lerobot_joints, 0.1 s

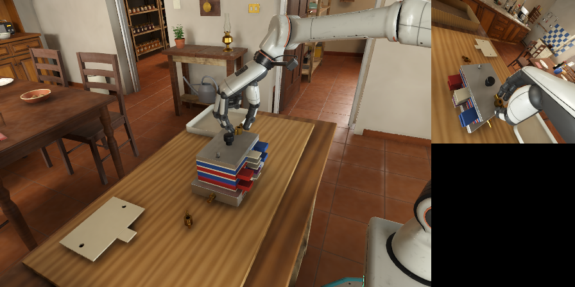R joints 19 3 96 13 72 -85, 602 -67 171, 0 -1 -100, 83 56 -1, 29, tips 21 42 177, 33 91 178, 9 92 178, -14 57 94, -30 56 84. Torso joints 379. Base. Camera 302 627 566, 41 -75 -52, -89 -46 -5
{"j1.pos": 19.5, "j2.pos": 3.1, "j3.pos": 96.1, "j4.pos": 13.0, "j5.pos": 71.9, "j6.pos": -85.1, "grip.pos": 21, "thumb_x.pos": 21.0, "thumb_y.pos": 41.6, "thumb_z.pos": 176.9, "index_x.pos": 33.5, "index_y.pos": 91.3, "index_z.pos": 178.2, "middle_x.pos": 8.5, "middle_y.pos": 91.6, "middle_z.pos": 177.6, "ring_x.pos": -13.9, "ring_y.pos": 57.1, "ring_z.pos": 93.6, "little_x.pos": -30.3, "little_y.pos": 55.5, "little_z.pos": 84.5, "t1.pos": 378.8, "forward.pos": 0.0, "left.pos": 0.0, "turn_left.pos": 0.0}

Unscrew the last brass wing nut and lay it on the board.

{"j1.pos": 20.9, "j2.pos": 9.9, "j3.pos": 88.0, "j4.pos": 11.0, "j5.pos": 87.4, "j6.pos": -107.0, "grip.pos": 21, "thumb_x.pos": 21.1, "thumb_y.pos": 41.5, "thumb_z.pos": 176.9, "index_x.pos": 33.5, "index_y.pos": 91.5, "index_z.pos": 178.3, "middle_x.pos": 8.5, "middle_y.pos": 91.8, "middle_z.pos": 177.7, "ring_x.pos": -13.9, "ring_y.pos": 57.1, "ring_z.pos": 93.8, "little_x.pos": -30.1, "little_y.pos": 55.6, "little_z.pos": 84.8, "t1.pos": 378.8, "forward.pos": -0.1, "left.pos": -0.1, "turn_left.pos": 0.0}
